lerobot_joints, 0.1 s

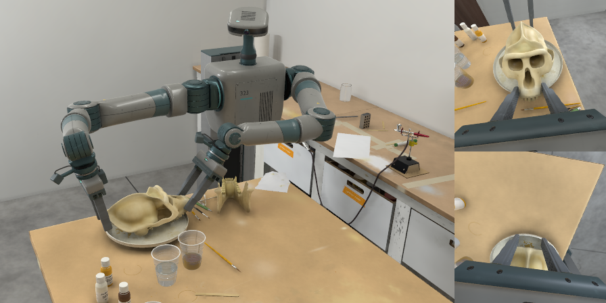R joints 91 87 -83 76 -80 100 -99, 447 -712 64, 0 21 -98, -100 0 1, 60. L joints 86 -22 -87 76 -100 54 9, 447 -454 63, 0 -63 -78, -100 0 1, 61. Torso joints 679. Camera 1830 -1050 912, -80 43 -41, 47 88 2
{"right_j1.pos": 90.6, "right_j2.pos": 87.2, "right_j3.pos": -82.9, "right_j4.pos": 76.2, "right_j5.pos": -79.9, "right_j6.pos": 99.7, "right_j7.pos": -99.3, "right_grip.pos": 47, "left_j1.pos": 86.2, "left_j2.pos": -21.6, "left_j3.pos": -87.3, "left_j4.pos": 76.0, "left_j5.pos": -100.1, "left_j6.pos": 54.1, "left_j7.pos": 9.2, "left_grip.pos": 47, "t1.pos": 678.9}

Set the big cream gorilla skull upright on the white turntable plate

{"right_j1.pos": 90.4, "right_j2.pos": 87.1, "right_j3.pos": -83.1, "right_j4.pos": 76.1, "right_j5.pos": -79.6, "right_j6.pos": 99.5, "right_j7.pos": -99.6, "right_grip.pos": 47, "left_j1.pos": 85.9, "left_j2.pos": -21.8, "left_j3.pos": -87.6, "left_j4.pos": 75.9, "left_j5.pos": -100.6, "left_j6.pos": 53.6, "left_j7.pos": 9.4, "left_grip.pos": 41, "t1.pos": 678.5}
